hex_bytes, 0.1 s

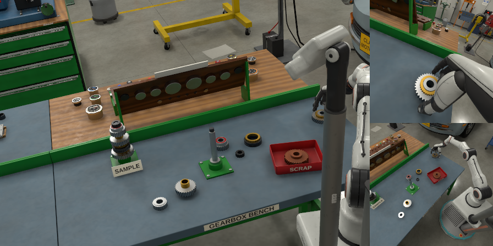R 503 1227 1919, -32 94 -11, -33 0 95, 78, tips 21 -1 177, 22 134 178, 9 62 105, -14 57 94, -30 56 84. Base. Camera 1249, -6 53 85, 99 12 0

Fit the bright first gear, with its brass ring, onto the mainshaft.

80080080080080080076A7FF8338007FE7C6800800800800800800800800800800800800800
